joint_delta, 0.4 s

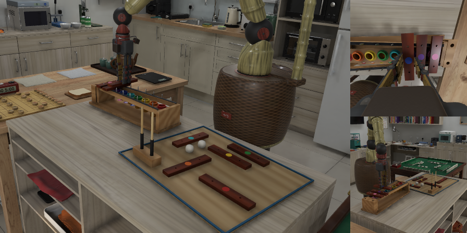R joints 36 23 30 81 0 45 -45, 539 -363 163, 0 -1 -100, 16 -99 1, 33. Torso joints 266. Base. Camera 1350 944 607, -61 -70 -38, -76 64 5

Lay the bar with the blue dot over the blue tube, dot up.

R499497501503500498501468
